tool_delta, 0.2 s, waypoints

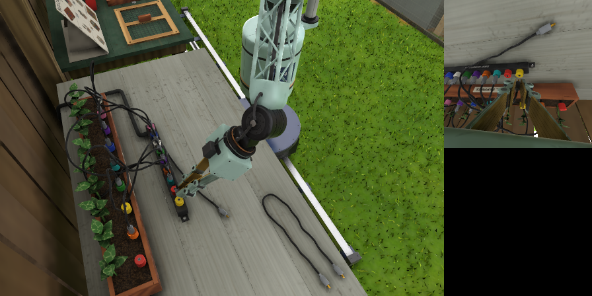R -113 825 495, -63 77 -9, 13 0 -99, 13. Camera 930, 0 79 62, 100 0 0

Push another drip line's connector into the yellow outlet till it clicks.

R506501511500500500487
